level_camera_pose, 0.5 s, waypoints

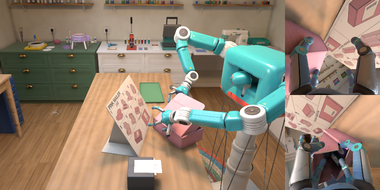R 192 652 1228, -55 59 -59, 80 57 -19, 55, tips 0 -35 123, 34 0 123, 0 34 123, -34 0 123. L 93 664 1086, -52 50 69, -74 14 -66, 118, tips 0 66 123, 67 0 123, 0 -66 123, -66 0 123. Base. Camera 773, 0 43 90, 100 -1 0
R548663557445559441580557481055t500500500i500500500m500500500r500500500 L523666522448550569426514434118t500500500i500500500m500500500r500500500 B500500500

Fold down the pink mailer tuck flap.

R541658565471573439593537500056t500499500r499500500 L523667522448550569426514434118m500500501 B501500500
